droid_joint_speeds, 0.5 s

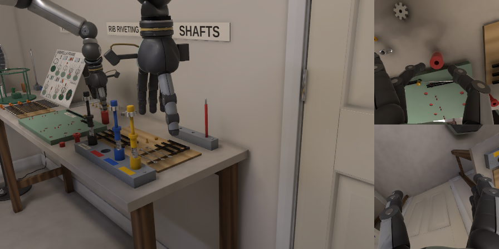R joints -39 133 22 112 -54 21 52, 483 -372 274, 0 0 -100, 0 100 0, 126, tips 0 -75 145, 23 74 147, 0 74 147, -23 74 147. L joints 96 75 -126 99 -55 -8 -157, 449 500 88, 10 5 -99, 3 -100 -5, 42, tips 0 31 145, 23 -101 131, 0 -29 146, -23 -103 129. Torso joints 834. Base. Camera 325 -989 465, 30 90 -32, 94 -33 -4

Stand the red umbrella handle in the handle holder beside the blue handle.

[0.00, 0.00, 0.00, 0.00, 0.00, 0.00, 0.00, 0.00, 0.000, 0.000, 0.000, 0.000, 0.000, 0.000, 0.000, 0.000, 0.000, 0.000, 0.000, 0.000, -0.18, -0.09, -0.03, -0.11, 0.20, -0.01, -0.01, 0.75, 0.000, -0.009, 0.000, 0.000, 0.000, 0.000, 0.000, 0.010, 0.000, 0.000, 0.000, 0.000, 0.000, 0.000, 0.000, 0.000]
